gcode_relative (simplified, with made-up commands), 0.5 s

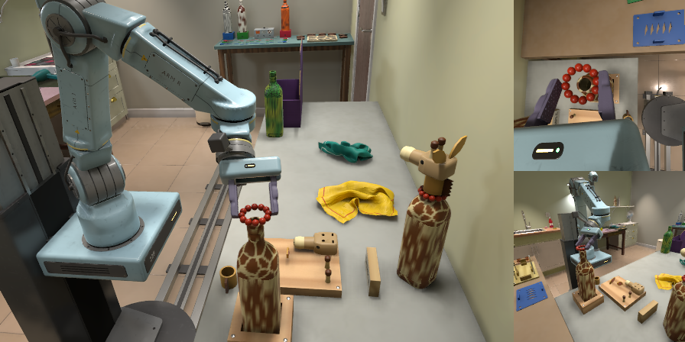R 484 -259 307, 14 -77 -62, -99 -17 -1, 55. Camera 603 -761 666, -14 86 -49, 99 13 -6

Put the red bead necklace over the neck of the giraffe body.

G91 G1 X-0.1 Y0.3 Z-44.8 A0.0 B0.0 C0.0 S48.1
